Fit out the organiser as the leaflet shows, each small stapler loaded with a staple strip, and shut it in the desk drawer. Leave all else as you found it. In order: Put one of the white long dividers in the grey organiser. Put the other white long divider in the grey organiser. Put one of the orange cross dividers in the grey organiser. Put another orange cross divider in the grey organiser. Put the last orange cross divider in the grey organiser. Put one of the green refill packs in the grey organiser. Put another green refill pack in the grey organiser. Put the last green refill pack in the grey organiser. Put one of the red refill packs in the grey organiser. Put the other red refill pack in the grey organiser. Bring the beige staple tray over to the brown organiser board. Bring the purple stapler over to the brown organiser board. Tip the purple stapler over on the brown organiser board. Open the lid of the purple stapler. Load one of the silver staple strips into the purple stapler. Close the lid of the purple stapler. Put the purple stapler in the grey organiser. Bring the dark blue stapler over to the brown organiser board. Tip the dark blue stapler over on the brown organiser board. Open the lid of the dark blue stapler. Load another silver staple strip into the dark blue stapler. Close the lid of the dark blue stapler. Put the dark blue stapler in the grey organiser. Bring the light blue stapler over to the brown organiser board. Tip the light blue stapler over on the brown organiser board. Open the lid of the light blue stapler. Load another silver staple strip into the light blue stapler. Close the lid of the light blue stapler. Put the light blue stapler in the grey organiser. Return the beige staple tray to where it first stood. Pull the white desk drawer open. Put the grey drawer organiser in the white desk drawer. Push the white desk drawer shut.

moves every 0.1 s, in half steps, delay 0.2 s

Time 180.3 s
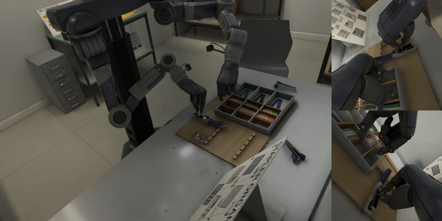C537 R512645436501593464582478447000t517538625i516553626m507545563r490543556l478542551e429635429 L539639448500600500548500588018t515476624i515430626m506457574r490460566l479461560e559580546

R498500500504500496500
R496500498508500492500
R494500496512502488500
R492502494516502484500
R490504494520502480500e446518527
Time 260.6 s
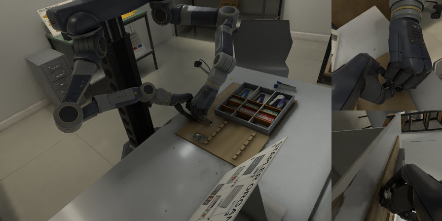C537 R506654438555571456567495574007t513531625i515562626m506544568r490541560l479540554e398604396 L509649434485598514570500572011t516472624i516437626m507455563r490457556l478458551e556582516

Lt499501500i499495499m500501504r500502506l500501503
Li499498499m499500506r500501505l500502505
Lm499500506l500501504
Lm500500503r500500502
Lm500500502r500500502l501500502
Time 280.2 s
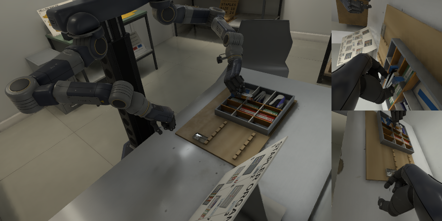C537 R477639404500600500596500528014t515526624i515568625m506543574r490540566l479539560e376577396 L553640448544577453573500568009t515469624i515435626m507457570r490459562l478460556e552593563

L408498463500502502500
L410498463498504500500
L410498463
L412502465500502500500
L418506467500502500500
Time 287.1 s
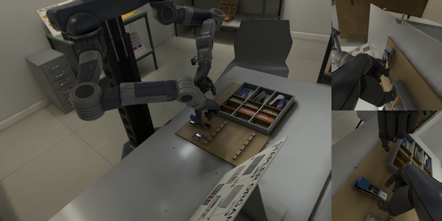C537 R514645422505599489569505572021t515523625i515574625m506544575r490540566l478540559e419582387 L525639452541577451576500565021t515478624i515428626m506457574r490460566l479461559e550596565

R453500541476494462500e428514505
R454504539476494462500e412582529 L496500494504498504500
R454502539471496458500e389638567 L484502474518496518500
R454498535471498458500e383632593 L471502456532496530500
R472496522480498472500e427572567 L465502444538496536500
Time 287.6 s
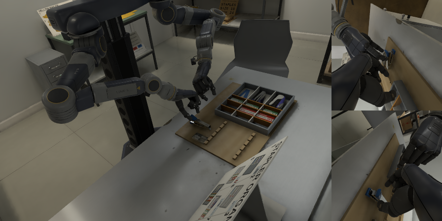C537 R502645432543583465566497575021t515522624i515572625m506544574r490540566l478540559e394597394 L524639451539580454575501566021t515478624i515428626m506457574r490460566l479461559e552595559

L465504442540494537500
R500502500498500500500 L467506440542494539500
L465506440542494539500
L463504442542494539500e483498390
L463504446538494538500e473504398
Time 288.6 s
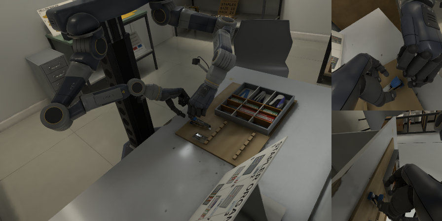C537 R498644435556571457565495576021t515522624i515572625m506544574r490540566l478540559e384607403 L507643427485598515569500572021t515478624i515428626m506457574r490460566l479461559e552591512

hold
L500500502
R500500502 L500500504
hold
hold
hold
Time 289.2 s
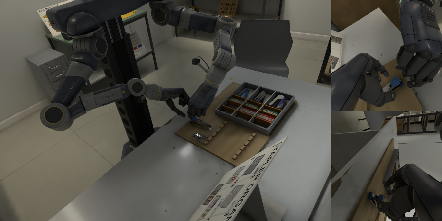C537 R498644436556571457565495576021t515522624i515572625m506544574r490540566l478540559e384607403 L507643428485598514569500572021t515478624i515428626m506457574r490460566l479461559e552591512

R504512494500494500500 L498502502500494500500
R508526486500488500500 L496506502500488502500
R510530484500486498500 L496510502500486502500
R510528484500488498500 L496512502500486500500
R510526488500492500500 L496518504
R508524492 L496524504
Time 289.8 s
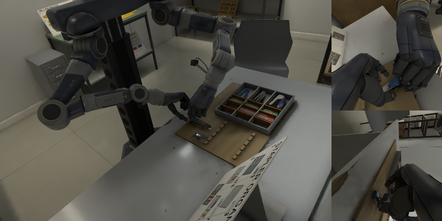C537 R500649433559570461560495580021t515522624i515572625m506544574r490540566l478540559e386601399 L507644428484598513564500577021t515478624i515428626m506457574r490460566l479461559e552593514

R504516498 L498518502
L498506502
hold
Rt501504500i500496500 Lt500495500i500506500
Rt501505500 Lt500494500
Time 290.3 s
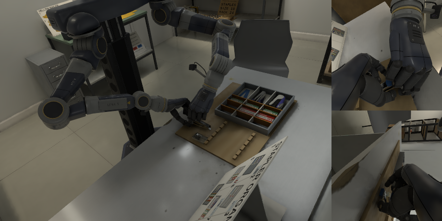C537 R502653431561570463557495582021t514522624i515572625m506544574r490540566l478540559e389598396 L506649428483598513561500579021t515478624i515428626m506457574r490460566l479461559e552595515

Ri500496500 Lt500494500i500507500
Rt502506500i500496500 Lt500495500i500507500
Rt502506500i500496500 Lt500496500i500507500
Rt502506500i500495500 Lt500496500i500508500
Rt502507500i500495500 Lt500499500i500505499
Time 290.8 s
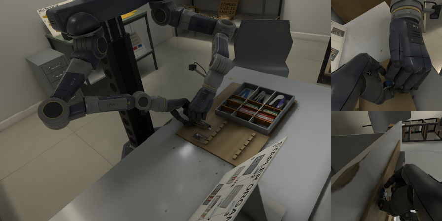C537 R502654431560570463557495582015t513525625i515567625m506544574r490540566l478540559e389598396 L506649428483598513561500579009t515471625i516437626m506457574r490460566l479461559e552595515

Rt502507499i500495500 Lt500494498i501508497m500500498r500500499l500500499
Rt502507500i500501500 Lt501490497i502511496m500500497r500500497l500500497
Rt502507500i500501500 Lt501489497
Rt502504499i501494499m500500499r500500499 Lm500500497r500500497l501500497
Rt502507497i501488497m500500497r500500497l501500498 Lt501491497m500500497r500500497
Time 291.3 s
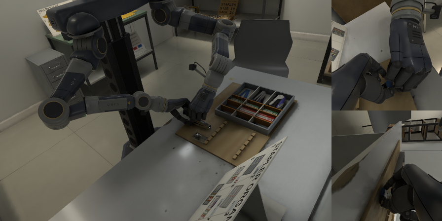C537 R502654431560570463557495582008t513531625i515565626m506544575r490540566l478540559e389598396 L506649428483598513561500579007t515470624i516440626m506457572r491460564l479461557e552595515

Rt503509496i502486496 Lm500500497l500499498
Rt502507498i501491498m500500497r500500497l501500497 Lm500500497r500500497l500500498
Rt502506498i501493498m500500497r500500497
Rt502507498m500500497r500500497l500500498 Lm500500497r499499497l500499498
Rt502508498i501491497m500500497r500500497l500500498
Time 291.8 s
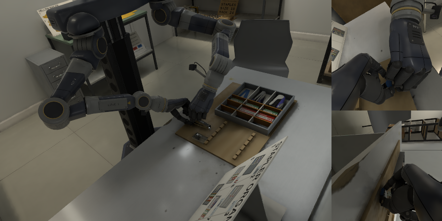C537 R502654431560571463557494582006t514532624i515562626m506544571r490540563l479540556e389598396 L506649428483598513561500579007t515470624i516440626m506456568r491460559l479460554e552595515

R500500502498502500500t502509498i501490497m500500497r500501497l500501498 L500498504m500500497l500499498
R504500510498504500500t502508498m500500497l500501498 L504498510500504500500
R508500516500508500500t502509498m500500497r500501498l500501498 L506498516500508500500t501490498m500499498r500498499l500499499
R510500520500510500500t502506498i501493498r500501498 L508498520500508500500
R510500522500508500500t502508498i501492498r500501499 L508498522500508500500
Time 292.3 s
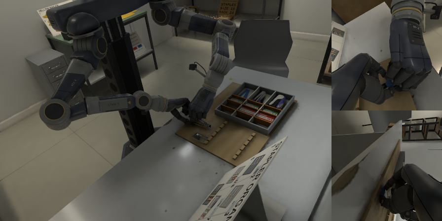C537 R502654432560570461559495581006t513532624i515562625m507544566r490540559l478541553e389604399 L506649429484598513563500578007t515470624i516440626m506456564r490459557l478459551e552595516

R510502522498508500500t503509498r500502499 L508500520500508500500
R508502518498510500500t503506499i501494499r500501500 L508498518500508500500e504494508
R504500512t503507499m500500501l501500501 L506492512500506500500
Rt503508498i501492498 L504486504
Ri501490497m500501500 L504482496
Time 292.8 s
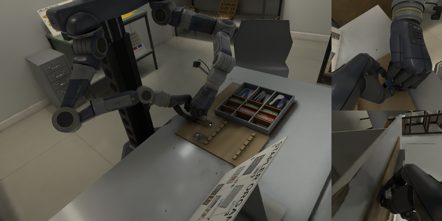C537 R505654437556570456565495576007t513532624i515563626m507544565r490542557l478541552e390616408 L509648434485598514568500573008t515470624i516439626m506455563r490458556l478458551e553595519

Rt503509498i502489497m500501499r500501499l500500499 L506478494
Rm500501498 L510474492
Rl500501499 L514470486
L520468482494500494500
L524470478490500488500
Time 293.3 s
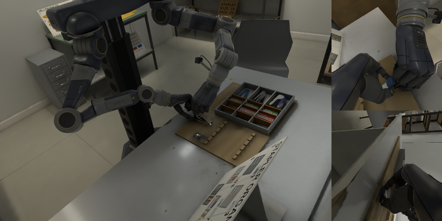C537 R505654437556570456565495575007t514532624i516562626m507545564r490543557l478541552e390616408 L511643432485598514569500573008t515470624i516440626m506455563r490458556l478458551e554592517

L530476472488500486500e504476488
L534484468488500486500e502480488
L536494468488500488500e498492488
L536504468488500488500e496498488
L532514470486500486500e496504490
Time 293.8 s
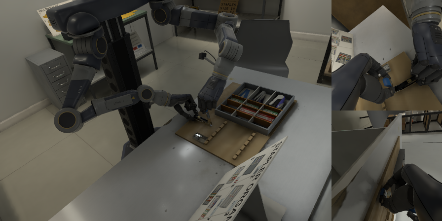C537 R505654437556570456565495575007t514532624i516562626m507545563r490543557l478542551e390616408 L519637424495600505569500572008t515470624i516440626m506455563r490458556l478458551e554587514

L528522472486500486500e496508492
L524528478488500488500
L520532482490500488500
L514532488490498490500
L508530492492500490500
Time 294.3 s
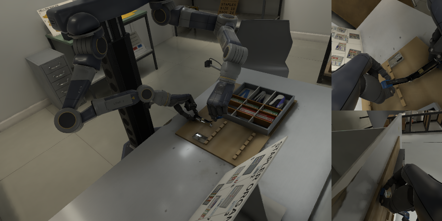C537 R505654437556570456565495575007t514532624i516562626m507545563r490543557l478542551e390616408 L528642416507600493569500572008t515470624i516440626m506455563r490458556l478458551e553590512

L506522496494500494500
L502516498
L502508500498500498500
hold
hold
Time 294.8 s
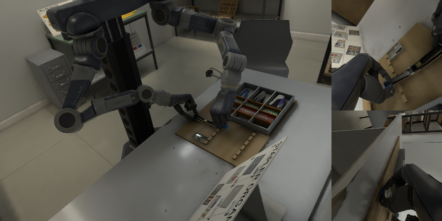C537 R505654437556570456565495575007t514532624i516562626m507545563r490543557l478542551e390616408 L531649413512599488569501573008t515470624i516440626m506455563r490458556l478458551e552593513

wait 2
Rt501505499i500495499 Lt500495499i500505499
Rt499500500i500499500 Lt499500500i500501500
Rt500498500i500501500 Lt500501500i500499500
Rt500497500i500502500 Lt500503500i500497500
Rt501496500i500504500 Lt501503500i500496500
Rt501494500i500506500m500500502r500499502l500499501 Lt500505500i499493500m500500502r500501502l500501501
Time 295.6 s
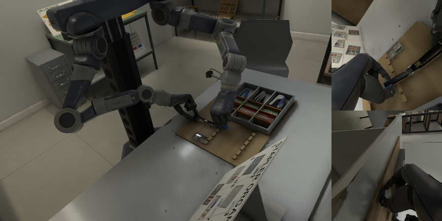C537 R505654437556570456565495575009t513531625i515564626m507545563r490543557l478542551e390616408 L531649413513598487569500572010t515472625i516438626m506455563r490458556l478458551e552593513

Rt502494500m500498506r500498503 Lt500501499i499495499m500501505r500501504l500500503
Rt503495500i500504499m500499504r500499503l501497504 Lm500501504l500501503
Rm499500506r500497504 Lt500498500m500502505r500501506l501502506
Rt504497501i500499500m499500506r500497504l500499505 Lm500502504
Rm500500502r500498503 Li500501500m500501504r500501505l500500503
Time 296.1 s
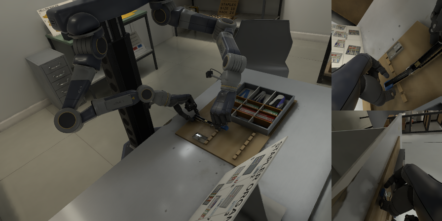C537 R505654437556570456565496576016t513526624i515570625m507544568r490541560l479539554e390616408 L531649413513598488569500572016t515475624i515432625m506456568r490459560l478459554e552593513

Rm500500502r500500502l500500503 Lr500500502l500500502
R486488510t505497501i500498500m500500502 L498482508
R464464526m500500502r500501501 L496450516502498502500m500499502r500500501e512474512
R460450528506508500500t500506500i500494500m500500501r500501502 L502444540504492504500e520468532
R476460508514524502500 L515468572506484508500e523484566
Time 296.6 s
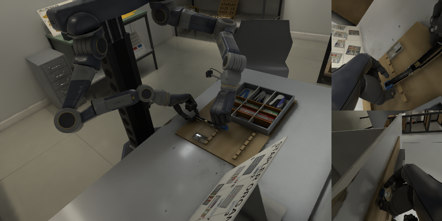C537 R503652439556570456565496575017t517524625i515568626m506544574r490539564l479539559e387616409 L531646414512598488569500573014t515474624i515432625m506458572r490460566l478461559e553590514

R498476484522540502500t498507500i500494500 L525488594508480512500m500499501e519500588
R514486466528550504500t499506500i500494500 L529494598508480512500e513502594
R519492454532556504500t499506500i500494500 L529496598510480512500
R521492450534558504500t500506500i501495500 L529496598510478512500
R521492450532558504500t500505498i501495498 L521496574508484510500
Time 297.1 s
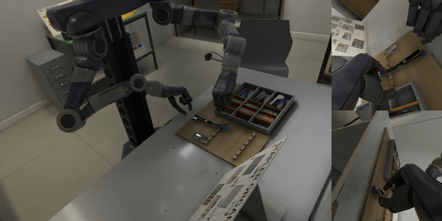C537 R500644435539580455586485548004t515533625i516560626m506544574r490540566l479539559e388629424 L536639436505600495556501583014t515474624i515432625m506457574r490460566l478461559e558589538

R517494452532556504500t500502499i500499499e573548571 L508498534
R515496452532558504500e570524527 L500498506
R517498448532558504500i500501501e570502481 L498500498500500500500
R519496446532558504500e567490459
R519492446532558502500
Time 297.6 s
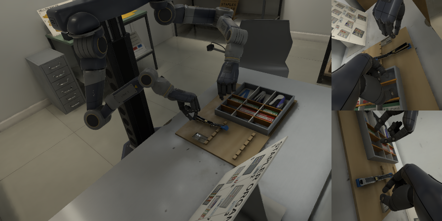C537 R504644422513594469598483489000t515538624i516556625m506544574r490540566l479539559e407639435 L539639449500600500548500588014t515474624i515432625m506457574r490460566l478461559e557590547

R517492450532558502500
R515494452532558502500
R514502460526548502500
R506514478512526502500
R500524492
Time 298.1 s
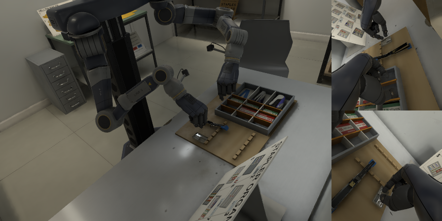C537 R509643409500600497577498436000t515537624i516556626m506544574r490540566l479539559e422633424 L539639449500600500548500588014t515474624i515432625m506457574r490460566l478461559e557590547

R498528498500500498500
R498524500
hold
hold
hold
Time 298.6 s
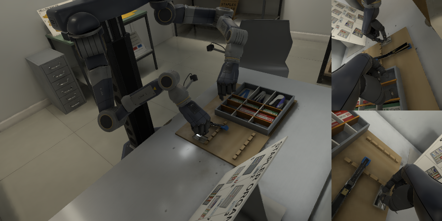C537 R510650407500600501572500431000t515537624i516556626m506544574r490540566l479539559e421635427 L539639449500600500548500588014t515474624i515432625m506457574r490460566l478461559e557590547

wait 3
L498498500
hold
hold
R496504500 L498498502
R496510500
R498512502
R498510502t500495500i499505500
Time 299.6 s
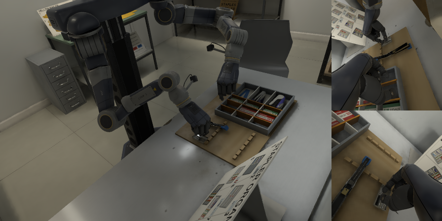C537 R509650407500600500573500431000t515537624i516556626m506544574r490540566l479539559e420635427 L539639449500600500548500588014t515474624i515432625m506457574r490460566l478461559e557590547

R498504500498500500500
Ri499505500
Ri499505500
Rt500497500i499507500
R500494500t500496501
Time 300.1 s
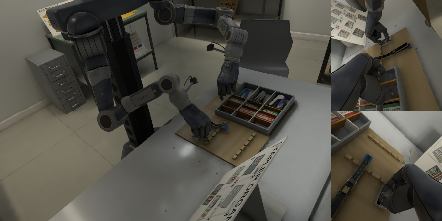C537 R509652407500600500573500431003t515533624i516559625m506544574r490540566l479539559e420636428 L539639449500600500548500588014t515474624i515432625m506457574r490460566l478461559e557590547

R502490498i499505501
R504490496490500490500t500499500i500500501e488504506
R504494494480500480500e470518530
R502496496478500476500i500498500
R504494496478500476500
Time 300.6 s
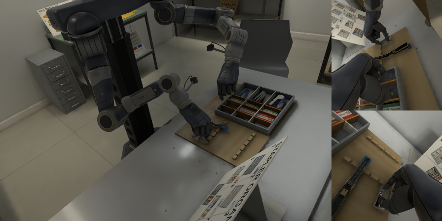C537 R511650406505600494572493431010t515530624i515565626m506544574r490540566l479539559e417637430 L539639449500600500548500588014t515474624i515432625m506457574r490460566l478461559e557590547

R504496498486500484500 L498498500
hold
hold
hold
R498502500
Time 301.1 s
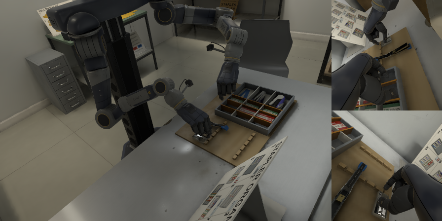C537 R512650404518597482570474434009t515530624i515564626m506544574r490540566l479539559e413640439 L539639449500600500548500588014t515474624i515432625m506457574r490460566l478461559e557590547

R498506500
R498508500
R498508500
R500504500
R500502498
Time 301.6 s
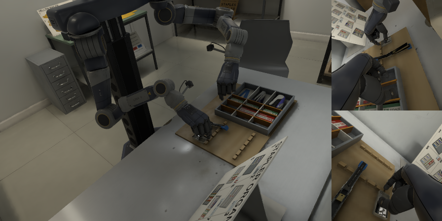C537 R512651404518597482570474433008t515530624i515564626m506544574r490540566l479539559e413641440 L539639449500600500548500588014t515474624i515432625m506457574r490460566l478461559e557590547

R502502498
R502502496
Rt500500501
hold
Rt500502500
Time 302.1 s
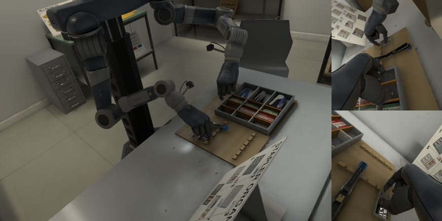C537 R513651404518597482570474433010t515529624i515564626m506544574r490540566l479539559e413640439 L539639449500600500548500588014t515474624i515432625m506457574r490460566l478461559e557590547

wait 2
R500500498t501502500
R500496498t501503500
R500492498
R500488500
R500484498t500505499
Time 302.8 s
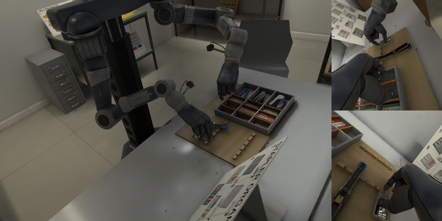C537 R513650403518597482570475433011t515528625i515564626m506544574r490540566l479539559e413640438 L539639449500600500548500588014t515474624i515432625m506457574r490460566l478461559e557590547

R502484498t500505498
R506488496t500505498
R508490492t500505498
R508492490t501505499
R508496490
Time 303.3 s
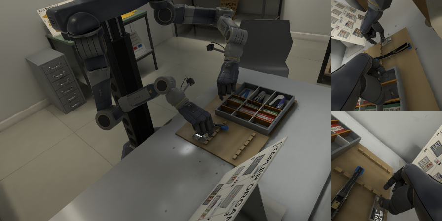C537 R514647402518597482570474433009t515530624i515564626m506544574r490540566l479539559e415639434 L539639449500600500548500588014t515474624i515432625m506457574r490460566l478461559e557590547

R508498490
R506498492t500499500
R502490496t500498501
R500486502500500502500t499497501i500498500
R496494506510500510500t499500500i501495499m500500499r500500499l500500499
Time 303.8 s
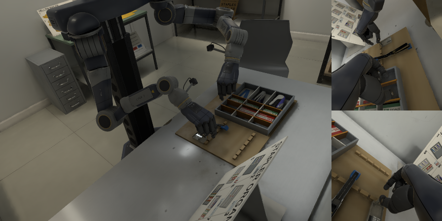C537 R516645400518597482570475433005t516533624i515564626m506544574r490540566l479539559e417637430 L539639448500600500548500588014t515474624i515432625m506457574r490460566l478461559e557590547

R494504508518500518500t499500500i500498499m500500501r499500500l500500501
R492508508522500524500l500500501e531472456
R492508508522500524500m500500501e531470460
R496502506514500514500t501500500e520482478
hold
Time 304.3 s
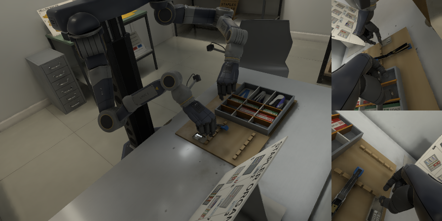C537 R514646402502600498572497431005t514532624i515561625m506544575r490540566l478539560e424632422 L539639448500600500548500588014t515474624i515432625m506457574r490460566l478461559e557590547

hold
hold
R498506500
R498514500
R496518500
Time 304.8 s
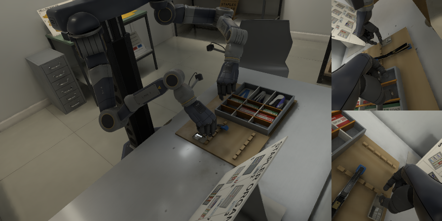C537 R514647403500600500573500431005t515533624i515561625m506544575r490540566l478539560e425631421 L539639449500600500548500588014t515474624i515432625m506457574r490460566l478461559e557590547

R496516500
hold
R498502502
hold
Rt499504500i500497500
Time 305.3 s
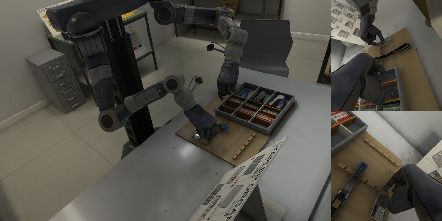C537 R514650403500600500572500431005t515533624i515561625m506544575r490540566l478539560e423632423 L539639449500600500548500588014t515474624i515432625m506457574r490460566l478461559e557590547

hold
Rt500504500i500497500
Rt500504500i500497500
Ri500497500
Rt500503500i500497500
Rt500504500i500496500
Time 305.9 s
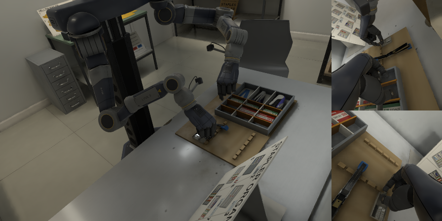C537 R514650403500600500572500431000t515538624i516557625m506544575r490540566l478539560e423632423 L539639449500600500548500588014t515474624i515432625m506457574r490460566l478461559e557590547

Rt500502499i500498499m500500499l501500499
Rt501503499i501497499m500500497r500501498l501501498
Rt501505498i501495498r501500497l501500497
Ri501495499m500500497l500500497
Rm500500497r500500497l500500498
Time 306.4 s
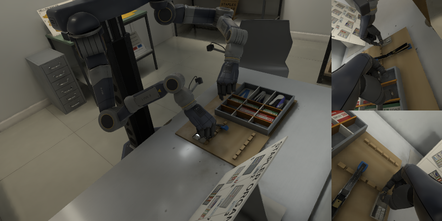C537 R514650403500600500572500431000t515539624i516556625m506544573r490540565l479539558e423632423 L539639449500600500548500588014t515474624i515432625m506457574r490460566l478461559e557590547

hold
hold
R500488500t501508498i501491497m500500498r500501498l500501498
R500476502500500498500t501510497m500500497r500501497l501501498
R498466510498496496500i501491497m500500497l501501498
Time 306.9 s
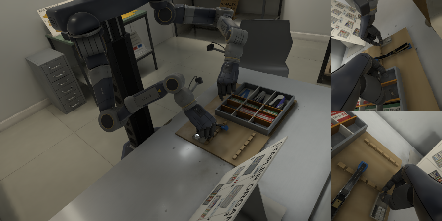C537 R514650403500600500572500431000t515540624i516555626m506544569r490540562l479539556e424632422 L539639449500600500548500588014t515474624i515432625m506457574r490460566l478461559e557590547

R494466518498492492500m500500497r500501497l500501498
R492478532496482486500m500500497l500500498
R491494546492474480500
R489498552492472478500m500501498r500501498l500501499e449534557
R489498552492470478500e451532567
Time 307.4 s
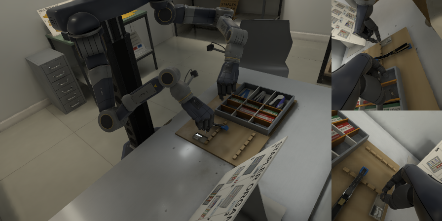C537 R514643408508600497579492439000t515540624i516555626m506544565r490542557l479541552e419635427 L539639449500600500548500588014t515474624i515432625m506457574r490460566l478461559e557590547

R491500552492470478500e455530585
R491502554492470478500e463528608
R489500554492470478500
R491498550492472478500
R494500534494480482500
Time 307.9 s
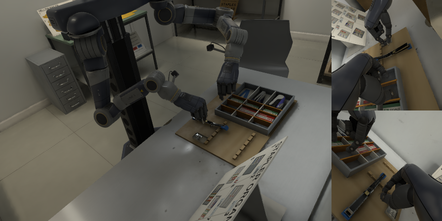C537 R512643423530595495589470465000t515540624i516555626m506545563r490542556l478542551e408643455 L539639449500600500548500588014t515474624i515432625m506457574r490460566l478461559e557590547

R496506520496488490500
R496510510498494496500
R496510504
hold
R498502500
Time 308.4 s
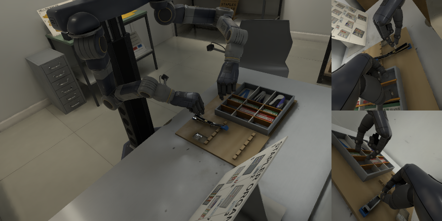C537 R511644430542591496588458478000t515540624i516555626m506545563r490542556l478542551e411642477 L539639449500600500548500588014t515474624i515432625m506457574r490460566l478461559e557590547

hold
hold
R494502504502504490500
R490506504502508484500
R490508504500508488500
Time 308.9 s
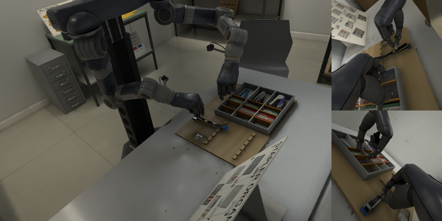C537 R511645430543590496588458478000t515540624i516555626m506545563r490542556l478542551e411641481 L539639449500600500548500588014t515474624i515432625m506457574r490460566l478461559e557590547

R492506502498504494500
hold
R498500500500500498500
R498500500
hold
